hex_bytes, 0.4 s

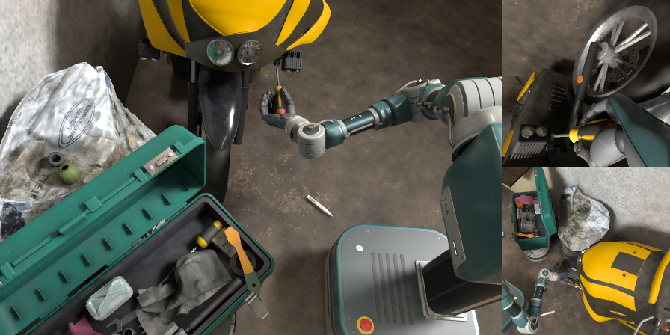R 79 834 731, -10 -18 98, -61 79 8, 17, tips 17 29 124, 22 64 125, 4 58 123, -12 58 122, -28 60 110. Camera 1361, 0 86 50, 100 0 0

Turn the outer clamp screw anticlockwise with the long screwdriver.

7E77EC7C49238A2E57F8E800800800800800800800800800800800800800800800
